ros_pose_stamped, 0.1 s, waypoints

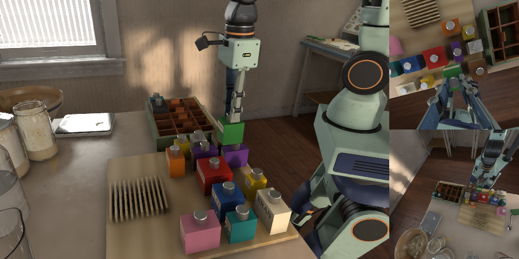R 349 146 191, 0 0 -100, 50 -87 -1, 25. Base. Camera 291 762 480, 21 -85 -49, -97 -25 2
pose: {position: {x: 0.3494, y: 0.1461, z: 0.1911}, orientation: {x: -0.966, y: -0.257, z: 0.002, w: 0.003}}
gripper: {position: 0.0247}
base: {forward: 0.0000, left: 0.0000, turn_left: 0.000}

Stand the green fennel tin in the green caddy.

pose: {position: {x: 0.3966, y: 0.1126, z: 0.1941}, orientation: {x: -0.965, y: -0.263, z: -0.002, w: -0.002}}
gripper: {position: 0.0011}
base: {forward: 0.0003, left: -0.0002, turn_left: 0.001}
